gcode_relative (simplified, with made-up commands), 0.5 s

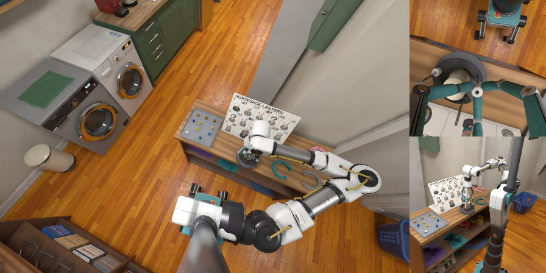R 398 -153 147, 0 0 -100, 39 92 0, 14, tips 0 -14 199, 11 6 199, -11 6 199. Base. Camera 58 7 1014, 40 11 -91, 25 -97 0

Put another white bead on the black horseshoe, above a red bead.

G91 G1 X-0.1 Y-0.2 Z-58.3 A0.0 B0.0 C0.0 S0.2
